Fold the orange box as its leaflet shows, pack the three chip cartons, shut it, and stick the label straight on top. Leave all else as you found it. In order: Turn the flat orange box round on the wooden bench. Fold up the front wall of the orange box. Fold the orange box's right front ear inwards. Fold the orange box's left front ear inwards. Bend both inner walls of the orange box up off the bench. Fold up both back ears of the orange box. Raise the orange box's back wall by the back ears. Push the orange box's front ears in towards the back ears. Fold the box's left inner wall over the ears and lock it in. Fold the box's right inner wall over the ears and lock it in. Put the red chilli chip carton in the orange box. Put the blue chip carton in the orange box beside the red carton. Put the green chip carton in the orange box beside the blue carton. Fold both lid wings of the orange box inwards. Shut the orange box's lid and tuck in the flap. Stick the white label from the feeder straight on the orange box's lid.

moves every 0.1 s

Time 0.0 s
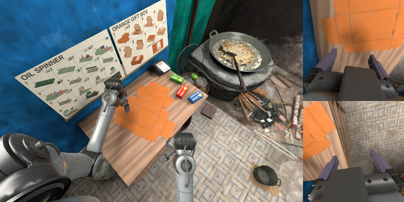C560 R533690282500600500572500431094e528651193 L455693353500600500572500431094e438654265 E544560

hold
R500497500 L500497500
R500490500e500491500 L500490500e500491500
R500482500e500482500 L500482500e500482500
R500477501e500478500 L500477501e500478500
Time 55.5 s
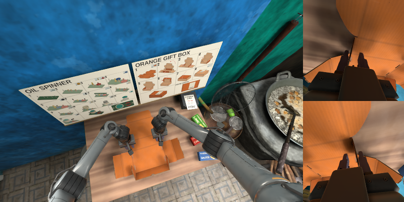C566 R516740285506597477596500527030e567639265 L466741271507597477596500527030e428643227 E488566

L499509498493500498470
L500506500495500499500
hold
hold
hold
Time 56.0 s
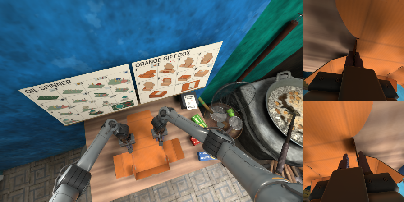C566 R516740285506597477596500527030e567639265 L466743271508595470596500527007e432642232 E488566

hold
L500500500502500500500
R502500497499500499500 L500500498509500502500
R503500495498500499503 L500499496517500505500
R503500493497500499500 L501499494521500506500e465506457
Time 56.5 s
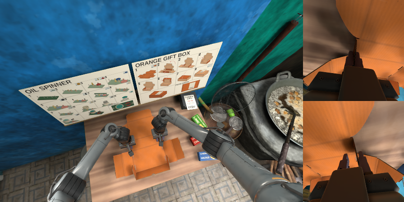C566 R516740284507597475596500527030e567639265 L466742271504598483596500527007e426644223 E488566

R503499493497500499504 L502499493522500506500e464500462
R502499494498500500500 L502500492522500506500e464495470
R503500494497500499500 L503500491523500506500e466490482
R504500494497500499500 L504501490522501506500
R503499494498500500503 L503502491522501506500
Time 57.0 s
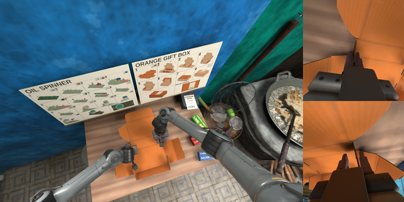C566 R518740281508595470596500527034e566640265 L467741268493597524596500527007e408641211 E488566

R505499493498500499500 L503503490521500506500
R504499494497500499500 L502503490520500505500
R502499496 L500503493514501504500
hold
hold
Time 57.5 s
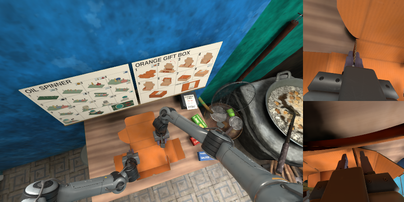C566 R519740279509594467596500527037e566640265 L468740265486585551596500527007e408638220 E488566

L498504499500500500500
hold
hold
R503501500497500499489
R506501500494500498463
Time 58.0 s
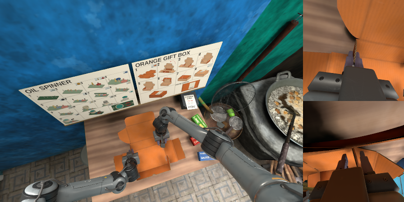C566 R520740279510593466596500527037e565639265 L468740265486585551596500527007e408638220 E488566

R504499500
hold
hold
hold
hold
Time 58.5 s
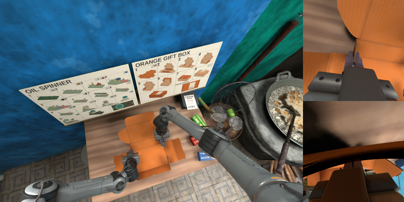C566 R520740279511592462596500527007e563638266 L468740265486585551596499526007e408638220 E488566

L498504499500500501523
hold
hold
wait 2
L500501500
L501496498
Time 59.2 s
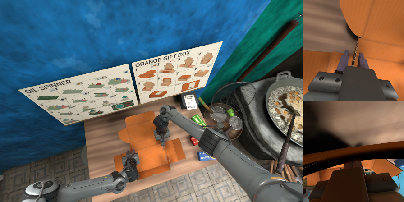C566 R521740279511592462596500527007e563638267 L468741264486585551596500526030e408638220 E488566

L505482488494505501500
L508468477488511503500
R499502499505500501500 L509466474486517504500e476488488
R501502497510500502500 L509472474486522504500
R503502496511500503500 L507484480487530505500
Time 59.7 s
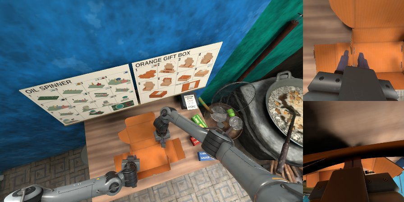C566 R521740278509594468596499527007e568640264 L472727253492593536600508501030e398634215 E488566

R502502496511500504500 L506496485488537506500
R501502496511499503500 L504501488489540505500e498500497
R501502496511500503500 L504502487488540505500e502501505
R500502496511500503500 L503503486488540505500e508502511
R501502496511500503500 L504503486488540505500e512503517
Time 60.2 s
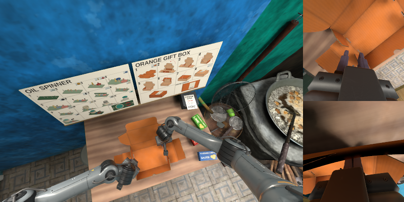C566 R521740276504599488596500527007e583643256 L474726246503599516572510431030e398634214 E488566

R501503497511500503500 L503503486488541505500e515503522
R502503497511500503500 L502503487489538505500
R502503497511500503500 L501502492493523504500
R501503497510500503500
R501504497510500503500 L500501499499501500500
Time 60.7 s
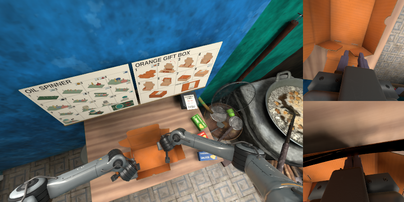C566 R522741275498600508596500527007e595642252 L475727240500600501527501404030e404635222 E488566

R501504497510500503500
R501505497510499503500
R501505497509499503500 L500500500
R501506497509500502500
R501506497508500502500
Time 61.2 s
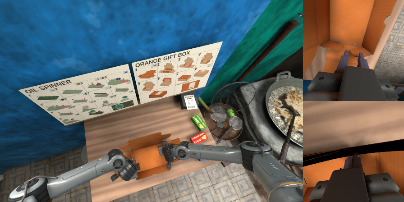C566 R522742273492596528596500527007e601639254 L475727240500600500527500404030e404635222 E488566

R501505498504500501500
hold
hold
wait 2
L500500499
L500500498
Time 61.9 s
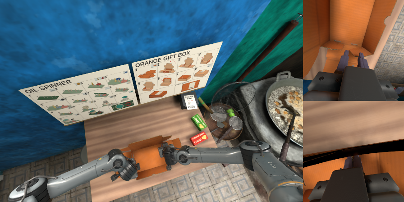C566 R522742273491594532596500527007e601638255 L475727240500600500527500404030e404635222 E488566

hold
hold
hold
L498507502
L496513504500501500500
L497512507
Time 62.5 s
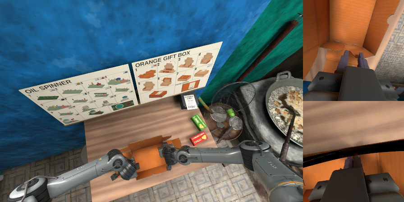C566 R522742273491594532596500527007e601638255 L474730241500600500526500404029e404635222 E488566

L498509510
L499510509
L499511509
L499511508
L499510505
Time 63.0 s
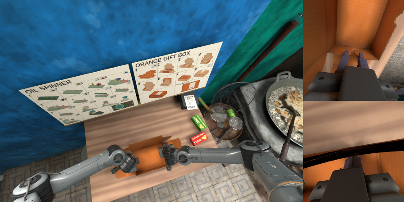C566 R522742273491594532596500527007e601638254 L473734248500600500526500403028e406635225 E488566

L499507502
hold
hold
R500500500500500500500 L500506502500500500500
hold
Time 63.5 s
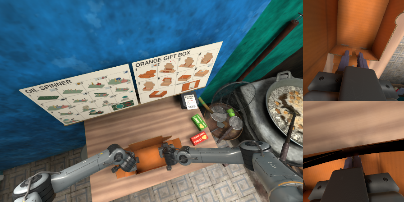C566 R522742273491594532596500526007e601638255 L473734249500600500526500403027e406634225 E488566

hold
hold
R500500501500500500534
hold
hold
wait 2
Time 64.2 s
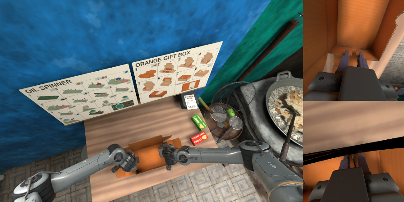C566 R522742273491594532596500526033e601638255 L473734249500600500526500403027e406635225 E488566

hold
hold
hold
R502499496496499499500
R507497486488499496500
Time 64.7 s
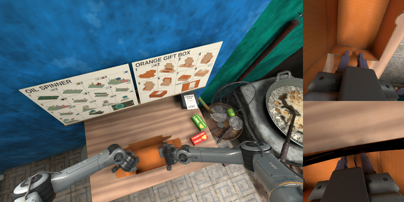C566 R522742271492596527596500527041e601638254 L473734249500600500526500403027e406635225 E488566

R511495479482500495489
R510496480483500495500
R505498485486500496460
R501500491492500498500 L499506501
R501500498497500499500
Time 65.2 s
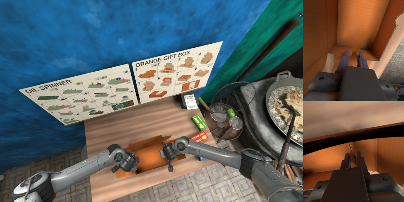C566 R525741263499600504596500527014e600642246 L473734249500600500526500403027e406634225 E488566

R501500500
hold
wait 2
R501501500
R501502500 L499504501500498500500
L497491499503487499500
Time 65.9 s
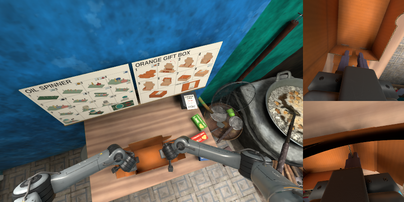C566 R525741263499600503596500527002e599643245 L473733249500600501529501404029e406634225 E488566

L493475496506473498496
L485474493504465494500
L478484493502463489490
L473490494501463487500
L472491495500463486486e465474464
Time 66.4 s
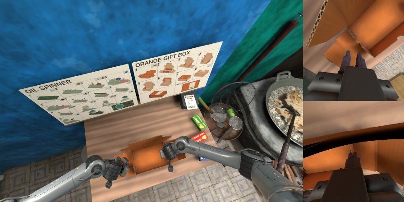C566 R525741263499600503596500527002e599643245 L462723245512599510582495444016e390629207 E488566

L472492496500464485500
L471495496500464484500
L470501495500466481500
L468505497500469477500
L465508498501471474500
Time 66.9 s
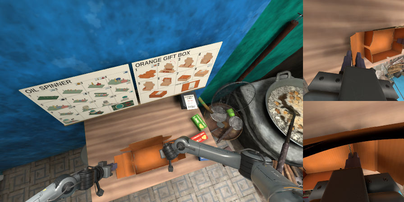C566 R525741263499600503596500527002e599643245 L445723244537590525592461504016e376614188 E488566

L465509498502472475500
L478506498501482484500
L493502499
L500501501
hold
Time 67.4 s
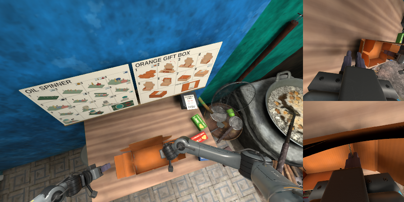C566 R525741263499600503596500527002e599643245 L437725243547581535580444522016e374609182 E488566

hold
hold
hold
L499501500
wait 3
L514518502499499502507
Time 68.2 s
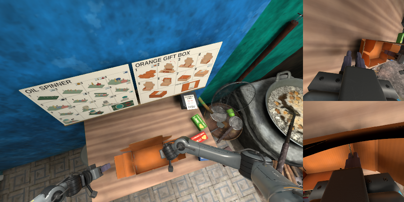C566 R526741263499600504596500527002e599643245 L437725243547581535580444522016e374610182 E488566

L528534505499499504529
L538526507e521532511
L535507509500500499540
L533493509501500495532
L535488508503500493523
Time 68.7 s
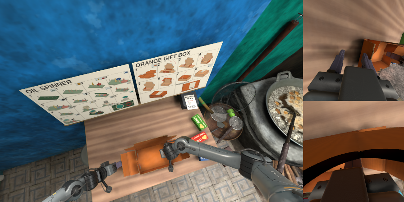C566 R526741263500600504596499526005e599643245 L454733247546581535580445523059e383622186 E488566

L534489509503500493500
L533493510502500494500
L531498509501499497500
L527501508501499501491
L523504506501499505500
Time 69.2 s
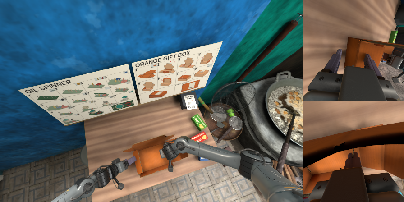C566 R526741263499600503596500527003e599643245 L471730252552577538576438522067e389630188 E488566

L519508505500498509481
L513513503500497514500e518516506
L506517502501497520487
L502517502505495522500
L496524501508493523486
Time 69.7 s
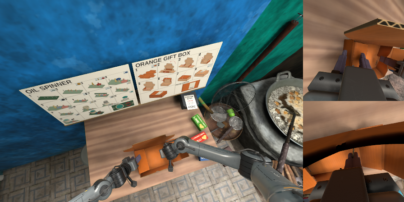C566 R526741263499600503596500527004e599643245 L479734255529585545587458524039e400638189 E488566

L489526496509494526500
R498501499500500500500 L500500500500500501500
L500500500
hold
hold
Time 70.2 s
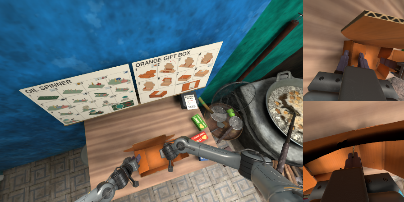C566 R526741263500600504597499526004e599643245 L479733255527585546588459524030e400638188 E488566

hold
L501503500500500500493
hold
hold
hold
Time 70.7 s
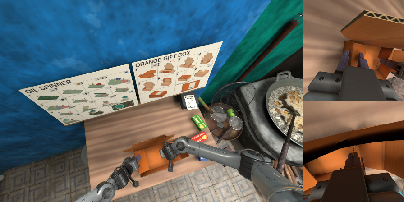C566 R526741263500600504597499526004e599643245 L479733255527585546588459525030e400638188 E488566

hold
L503505500500500498520
L505507500499499497530
L507509500499499497500
L508510499499499497500
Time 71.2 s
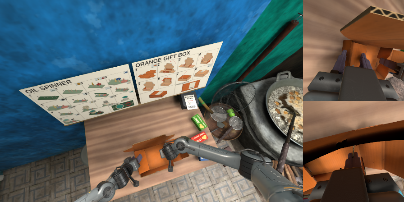C566 R526741263500600504597499526003e599643245 L480734256529584546586456526049e401639189 E488566

L505506498499500498500
L503503499499501499500
hold
L503502499
hold
